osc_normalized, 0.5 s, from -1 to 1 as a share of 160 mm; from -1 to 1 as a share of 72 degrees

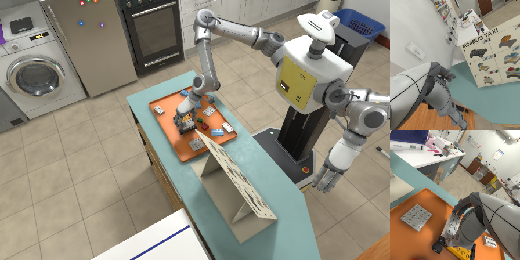R 675 -127 88, 1 1 -100, 100 4 1, 57, tips 12 13 134, 26 86 135, 8 87 135, -11 46 60. L 424 460 290, 0 0 -100, -91 -42 0, 104, tips 9 10 133, 25 -112 135, 6 -113 135, -11 -113 131. Base. Camera 977 633 1089, -25 -55 -79, -88 47 -5

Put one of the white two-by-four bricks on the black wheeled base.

[-0.033, -0.036, -0.049, 0.004, -0.002, -0.074, 0.18, 0.000, 0.000, 0.000, 0.000, 0.000, 0.000, 0.000, 0.000, 0.000, 0.000, 0.000, 0.000, 0.001, 0.001, -0.001, 0.000, 0.000, 0.000, -1.00, 0.000, 0.000, 0.000, 0.000, 0.000, 0.000, 0.000, 0.000, 0.000, 0.000, 0.000, 0.000, 0.000, 0.000, 0.000]
